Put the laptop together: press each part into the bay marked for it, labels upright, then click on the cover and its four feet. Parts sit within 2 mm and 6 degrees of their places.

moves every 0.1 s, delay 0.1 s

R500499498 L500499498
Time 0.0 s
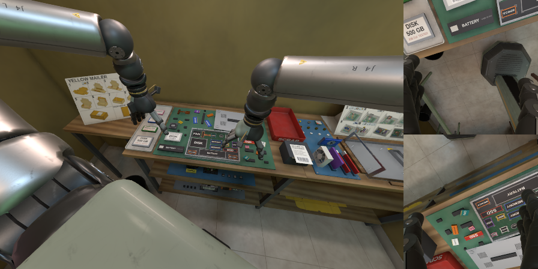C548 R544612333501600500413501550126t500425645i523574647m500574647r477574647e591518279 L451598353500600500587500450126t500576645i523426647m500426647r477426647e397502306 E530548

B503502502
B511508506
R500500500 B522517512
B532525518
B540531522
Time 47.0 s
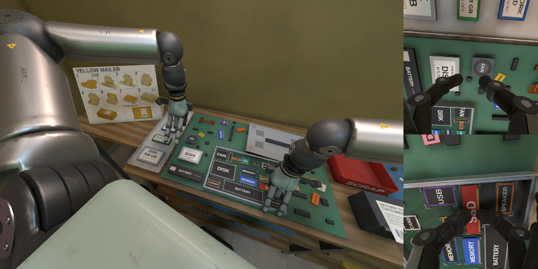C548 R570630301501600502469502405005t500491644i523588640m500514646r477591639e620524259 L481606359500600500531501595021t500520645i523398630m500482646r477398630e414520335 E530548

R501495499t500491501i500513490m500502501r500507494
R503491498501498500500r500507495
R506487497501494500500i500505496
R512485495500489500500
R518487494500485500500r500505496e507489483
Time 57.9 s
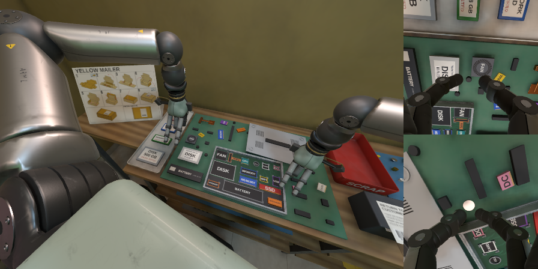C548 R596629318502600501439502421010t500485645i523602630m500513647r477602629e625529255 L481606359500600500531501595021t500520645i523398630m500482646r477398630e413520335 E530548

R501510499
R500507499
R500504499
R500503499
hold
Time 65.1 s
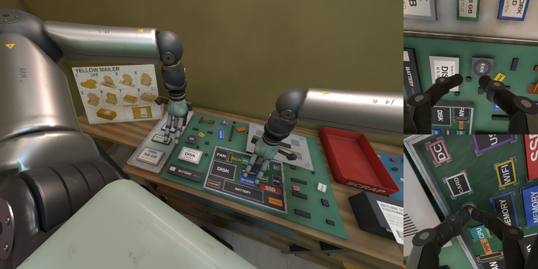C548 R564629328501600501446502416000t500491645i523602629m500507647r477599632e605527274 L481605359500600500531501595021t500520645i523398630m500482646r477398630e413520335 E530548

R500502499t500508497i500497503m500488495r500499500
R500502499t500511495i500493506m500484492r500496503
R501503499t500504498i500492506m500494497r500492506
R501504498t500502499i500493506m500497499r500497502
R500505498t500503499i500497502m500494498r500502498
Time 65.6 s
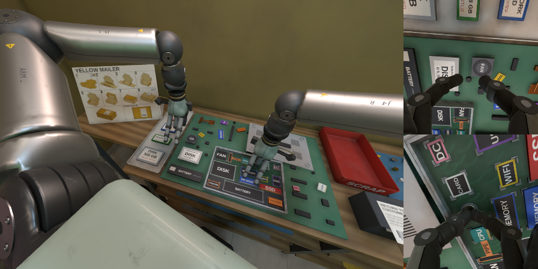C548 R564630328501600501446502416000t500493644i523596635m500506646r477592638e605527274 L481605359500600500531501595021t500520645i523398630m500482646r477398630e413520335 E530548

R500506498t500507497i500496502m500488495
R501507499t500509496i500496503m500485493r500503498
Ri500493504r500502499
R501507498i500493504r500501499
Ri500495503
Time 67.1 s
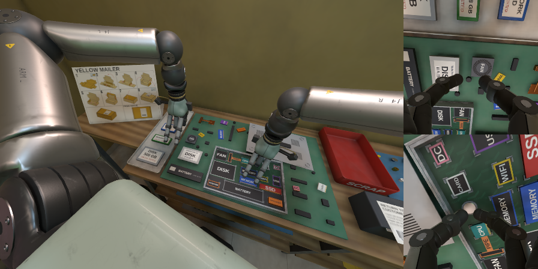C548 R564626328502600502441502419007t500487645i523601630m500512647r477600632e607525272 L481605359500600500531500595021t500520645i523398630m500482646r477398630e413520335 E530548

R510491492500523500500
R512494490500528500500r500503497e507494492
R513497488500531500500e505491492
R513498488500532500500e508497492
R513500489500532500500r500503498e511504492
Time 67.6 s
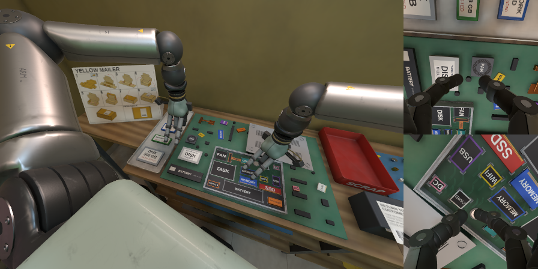C548 R570623323503600501409503458007t500487645i523602629m500512647r477599632e611523267 L481606359500600500531501595021t500520645i523398630m500482646r477398630e413520335 E530548

R513500489500532500500e508500492
R513500488500532500500r500503497e506495491
R513499488500532500500e508499491
R513499488500532500500e511505491
R513499489500532500500e511504491
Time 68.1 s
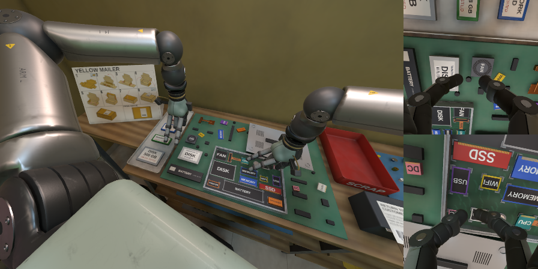C548 R577622317503600499402503517007t500487645i523602629m500512647r477602629e617523262 L481605359500600500531501595021t500520645i523398630m500482646r477398630e413520335 E530548

R513500489500532500500e507497491
R513500488500532500500e506496490
R513499488500532500500e509501489
R513499488500532500500e511505489
R513499489500531500500e511507490
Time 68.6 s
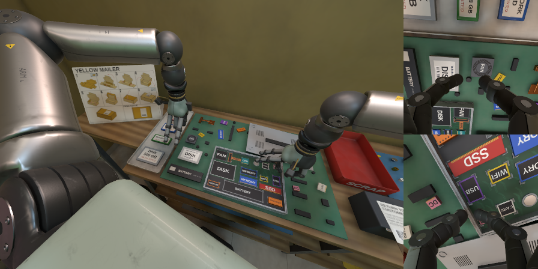C548 R584622312502600498430503571007t500487645i523602629m500512647r477603629e622523256 L481606359500600500531501595021t500520645i523398630m500482646r477398630e413520335 E530548

R514500489500531500500e508500489
R513500489500532500500e506495488
R513499488500532500500e508499487
R512499489500531500500e509503488
R512500489500530500500
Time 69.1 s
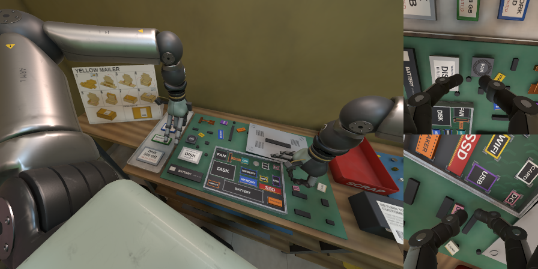C548 R591622306501600497483503598007t500487645i523602629m500512647r477603629e627523248 L481606359500600500531501595021t500520645i523398630m500482646r477398630e413520335 E530548

R511500490500526500500
R508499492500520500500
R505500495500513500500
R503501497500508500500
R502502498
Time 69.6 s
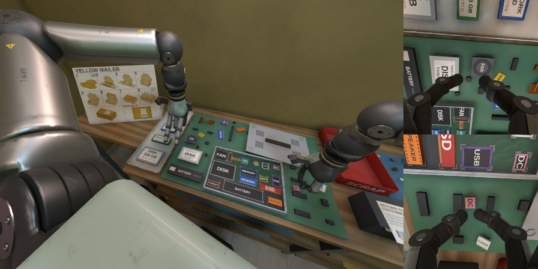C548 R596623303499600497521503598007t500487645i523602629m500512647r477603629e630526244 L481606359500600500531501595021t500520645i523398630m500482646r477398630e413520335 E530548

R501503499
hold
hold
R499500499
hold
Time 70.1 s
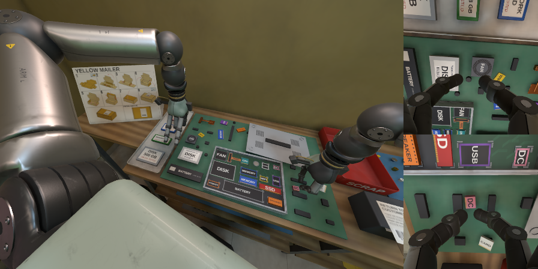C548 R596624302500600497523503597007t500487645i523602629m500512647r477603629e630526244 L481606359500600500531501595021t500520645i523398630m500482646r477398630e413520335 E530548

hold
hold
R500505499501500499500
R500510499
R500512499501500500500
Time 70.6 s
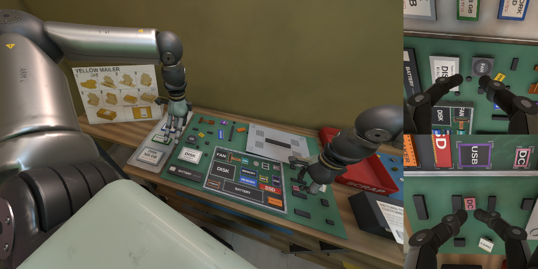C548 R596627302500600498522502597007t500487645i523602629m500512647r477603629e631528245 L481606359500600500531501595021t500520645i523398630m500482646r477398630e413520335 E530548

R500511499
R500510499
R500507499e499502503
R500504499e499500502
R500503499
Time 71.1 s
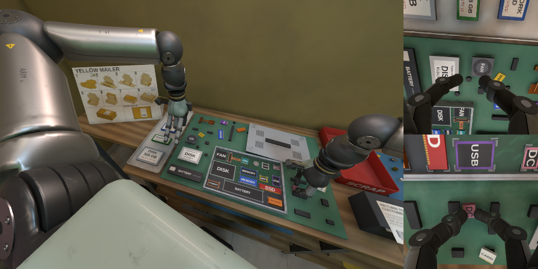C548 R596631303500600498522502597007t500487645i523602629m500512647r477603629e631530246 L481606359500600500531501595021t500520645i523398630m500482646r477398630e413520335 E530548

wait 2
Rt500500501m500498500
R500500499t500504501m500495500
R500499499m500499500
Rt500505500
R500501499t500502499m500498499
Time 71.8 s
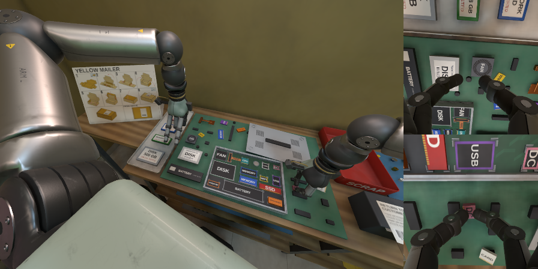C548 R596631303500600498522502597004t500489645i523602629m500510647r477603629e631530246 L481606359500600500531501595021t500520645i523398630m500482646r477398630e413520335 E530548

Rt500503498i500498502m500492497r500497502
Rt500503498i500496503r500494505
Ri500495504r500494505
R500500498i500494505r500495504
Rr500494505
Ri500495504r500493505
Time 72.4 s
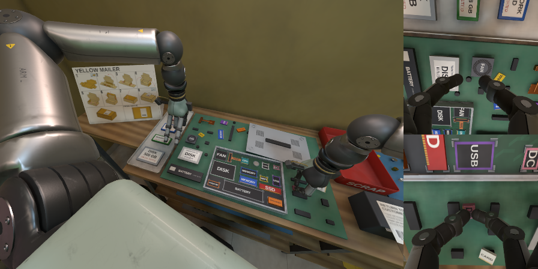C548 R596631303500600498522502597001t500490645i523597634m500509646r477596634e631530246 L481606359500600500531501595021t500520645i523398630m500482646r477398630e413520335 E530548

Ri500494504r500493504
R500498499i500493504r500495503
R500496499i500494504r500496502
R499492502
R496488506500501500500
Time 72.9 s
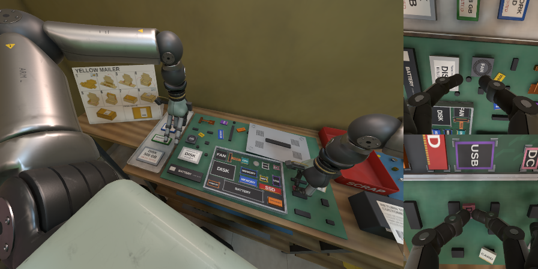C548 R596630303500600498523502597001t500490645i523588639m500509646r477587640e630529246 L481605359500600500531501595021t500520645i523398630m500482646r477398630e413520335 E530548

R492484513500502500500
R489481520500502500500
R485485529500503500500
R481491534500504500500
R483497531500504500500e477499530
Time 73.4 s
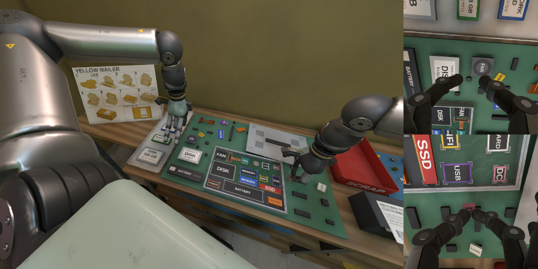C548 R590623314500600498527502596001t500490645i523587640m500509646r477586640e623526257 L481605359500600500531500595021t500520645i523398630m500482646r477398630e413520335 E530548

R487500524500503500500
R492502515
R495505508500501500500
R499506503
R500506500
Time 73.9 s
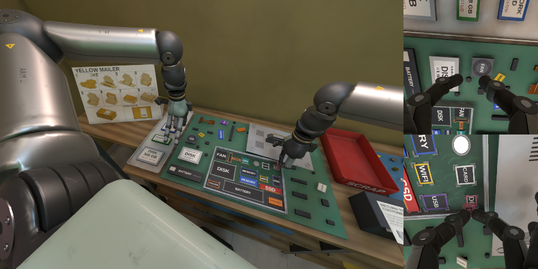C548 R585624324500600497531503595001t500490645i523587640m500509646r477586640e616527264 L481605359500600500531501595021t500520645i523398630m500482646r477398630e413520335 E530548

hold
R500501498
hold
hold
R500502499501500501500
R500506500502500501500
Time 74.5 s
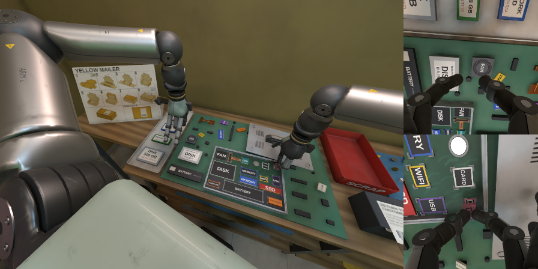C548 R585625325500600498531502595001t500490645i523587640m500509646r477586640e617528264 L481606359500600500531501595021t500520645i523398630m500482646r477398630e413520335 E530548

R501507499
R501505499
R500504499
R500503499
R500503499
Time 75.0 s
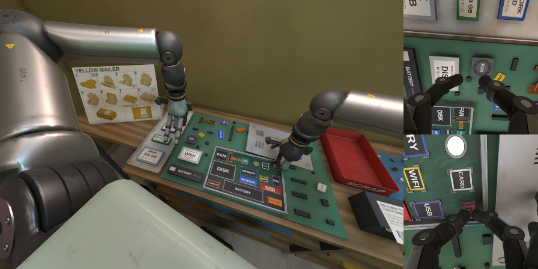C548 R585629325499600499531501595001t500490645i523587640m500508646r477586640e618530264 L481606359500600500531501595021t500520645i523398630m500482646r477398630e413520335 E530548

R500503499
hold
hold
R501501499
R500499499t500501499i500504498m500497498r500504498
R500497499t500496500i500511493m500504500r500509494
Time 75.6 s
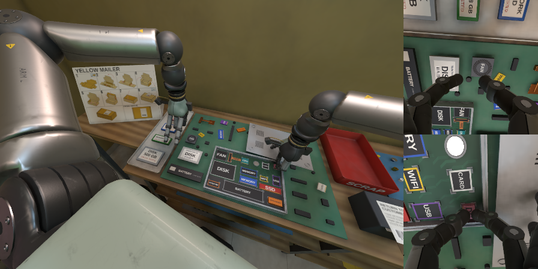C548 R585629325499600499531501595001t500490645i523587640m500508646r477587640e618530265 L481606359500600500531501595021t500520645i523398630m500482646r477398630e413520335 E530548

R501494498t500492500i500513491m500508500r500511492
R503490496502501500500t500492500m500509501r500510492
R507487493503501500500i500505496r500507495
R513488488504501499500i500504496e512492482
R520491484506502499500i500503497r500502499e518493474
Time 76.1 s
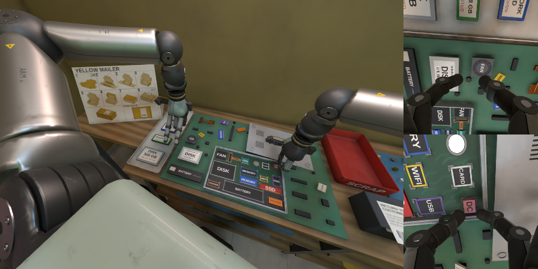C548 R587625323500600502532498595016t500482645i523600631m500516646r477600631e621527259 L481605359500600500531501595021t500520645i523398630m500482646r477398630e413520335 E530548

R527494478509504498500r500502499
R532497474511505498500
R535499472511505497500
R536499472512504497500e524507446
R535499472512504497500r500501499
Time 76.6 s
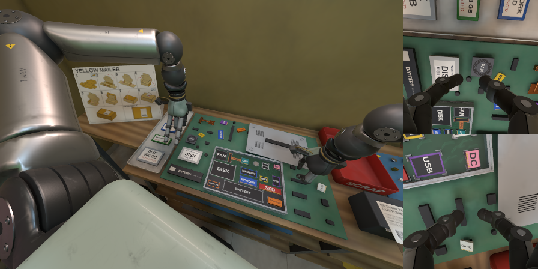C548 R603623311505598520538480590018t500481644i523602629m500517646r477602630e636529233 L481606359500600500531501595021t500520645i523398630m500482646r477398630e413520335 E530548

R533500473511505497500
R528500477509504497500
R522500482507503497500
R514501488504502498500
R509502492502501499500
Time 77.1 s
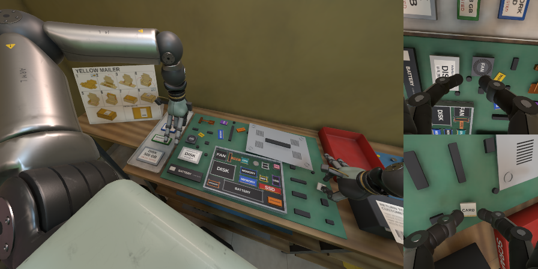C548 R617623301511593536543463583018t500481644i523602629m500517646r477601630e641535212 L481606359500600500531500595021t500520645i523398630m500482646r477398630e413520335 E530548

R504503496
R501503499
hold
R499500499
hold
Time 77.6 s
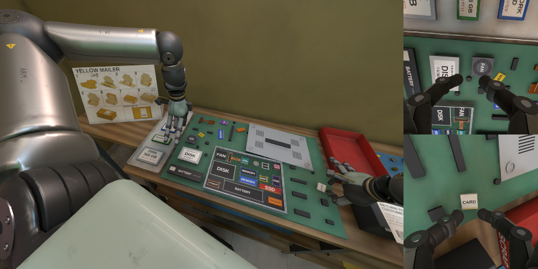C548 R620624299512592537543461582018t500481644i523602629m500517646r477601630e642538208 L481606359500600500531501595021t500520645i523398630m500482646r477398630e413520335 E530548

hold
R500504501
R500509503
R500511504e500500508
R500511504
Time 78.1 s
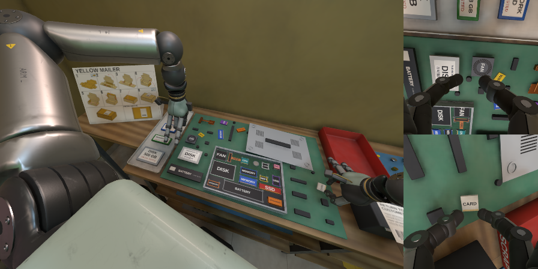C548 R620627300512592537543461582018t500481644i523602629m500517646r477601630e642538210 L481606359500600500531500595021t500520645i523398630m500482646r477398630e413520335 E530548

R500508503
R500506501
R500503501
R500503501
hold
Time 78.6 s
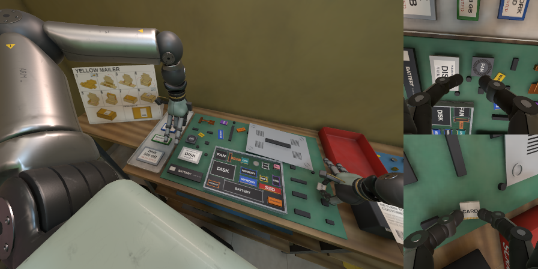C548 R620631301512592537543461581018t500481644i523602629m500517646r477601630e642539212 L481605359500600500531500595021t500520645i523398630m500482646r477398630e413520335 E530548

hold
hold
R500500499
Rt500504500
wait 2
Rt500504500
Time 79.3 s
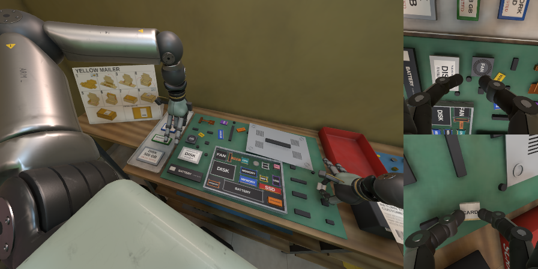C548 R620631301512592537543461582015t500484645i523602629m500517646r477601630e642539212 L481606359500600500531501595021t500520645i523398630m500482646r477398630e413520335 E530548

Rt500504500
Rt500504500
Rt500504500
Rt500504500
Rt500501499i500499501m500496499r500501499
Rt500503499i500495504m500493498r500498502
Ri500494505r500496503
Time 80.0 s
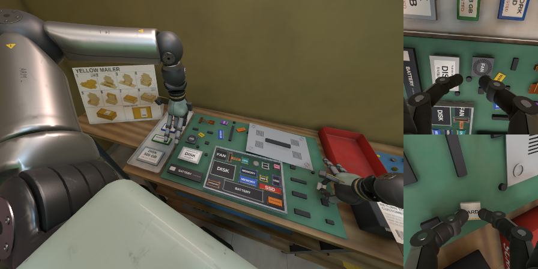C548 R620631301512592537543461582012t500488645i523602630m500517646r477601631e642539212 L481606359500600500531500595021t500520645i523398630m500482646r477398630e413520335 E530548

Ri500494505r500495504
Ri500494505r500496503
Ri500494505r500494504
Ri500494504
Ri500497502r500495504
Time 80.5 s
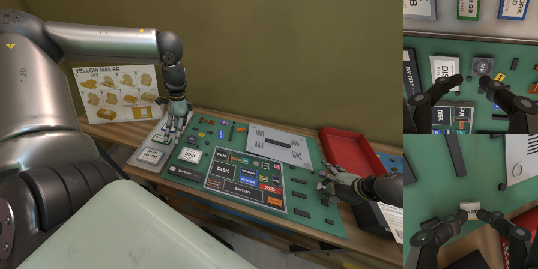C548 R620631301512592538543461581010t500487645i523593637m500515646r477593636e642539212 L481606359500600500531500595021t500520645i523398630m500482646r477398630e413520335 E530548

Rr500494503
Ri500498501r500497502
R500500499
R500499499i500498501r500499501
R500496500t500503498i500498501r500498501
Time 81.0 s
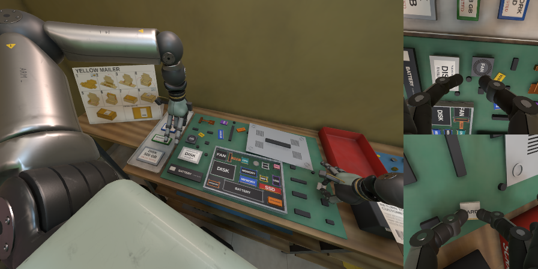C548 R620631301512592537543461582010t500487645i523588640m500515646r477589640e642539212 L481606359500600500531501595021t500520645i523398630m500482646r477398630e413520335 E530548

R499492500500497500500
R497489500499494500500
R496486501499489500500
R494486503499482501500
R493490504498476501500
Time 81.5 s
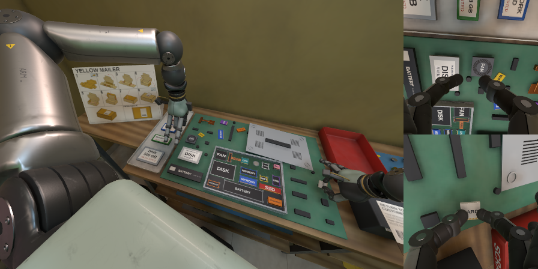C548 R619625302505593537528463588010t500487644i523587640m500515646r477586641e642538209 L481605359500600500531501595021t500520645i523398630m500482646r477398630e413520335 E530548

R491493505497471500500e499494505
R490496506497468499500e499493509
R490498506497467499500e498494515
R489500505497468500500e497494519
R489499506498467499500e496492522
